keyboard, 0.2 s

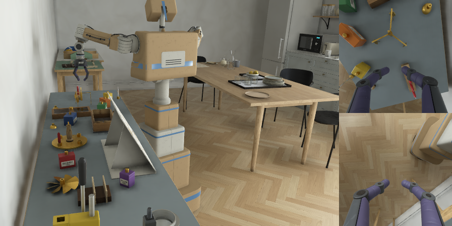R 55 499 2649, 0 100 0, -53 0 -85, 26, tips 0 -22 146, 0 21 146. L -631 474 2207, 0 100 0, -100 0 -3, 26, tips 0 22 146, 0 -21 147. Base. Camera 653, 1 31 95, 100 -3 0

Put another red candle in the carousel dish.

L> x1 B 29 3 -1.1
